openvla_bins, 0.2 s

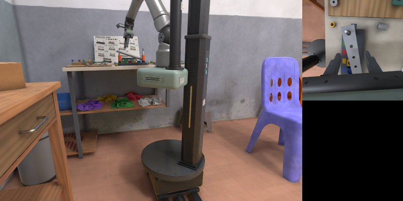R -207 -447 1381, -16 99 7, -37 -12 92, 54. Base. Camera 876, -1 -97 -26

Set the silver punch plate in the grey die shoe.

149 141 141 116 116 131 126 128 128 128
